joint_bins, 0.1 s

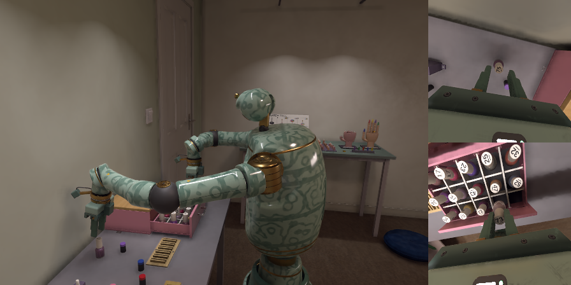R joints 95 32 -84 121 125 -117 -53, 408 -94 136, 0 1 -100, 1 -100 -1, 20. L joints 93 33 -81 63 107 -99 -120, 668 276 109, 17 0 -99, 1 -100 0, 37. Torso joints 252. Base. Camera 97 1113 661, 17 -96 -23, -98 -18 1

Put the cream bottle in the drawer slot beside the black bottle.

124 128 127 128 123 129 127 0 126 128 128 127 126 131 126 85 128 128 128 128
